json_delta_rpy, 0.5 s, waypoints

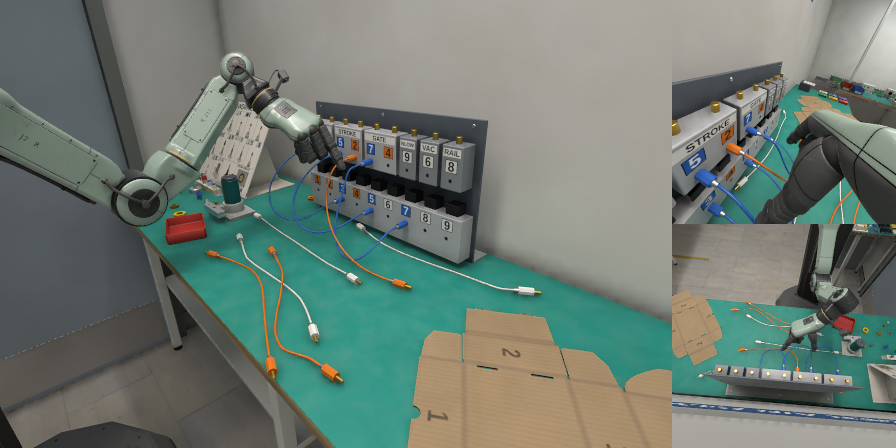R 709 200 951, 36 14 -92, 49 -87 6, 80, tips 20 -12 148, 20 122 149, 8 52 89, -14 49 80. Base. Camera 547 -690 1194, 19 89 -41, 97 -23 -5

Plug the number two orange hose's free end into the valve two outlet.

{"arm": {"position": {"x": -73.9, "y": -38.1, "z": -3.3}, "rotation": {"roll": -14.9, "pitch": 4.5, "yaw": 14.8}, "grip": 0.45, "thumb": {"thumb_x": 0.2, "thumb_y": 21.7, "thumb_z": 1.4}, "index": {"index_x": 0.1, "index_y": -19.3, "index_z": 1.1}, "middle": {"middle_x": 0.0, "middle_y": 0.4, "middle_z": -0.2}, "ring": {"ring_x": 0.0, "ring_y": -0.1, "ring_z": -0.3}}}
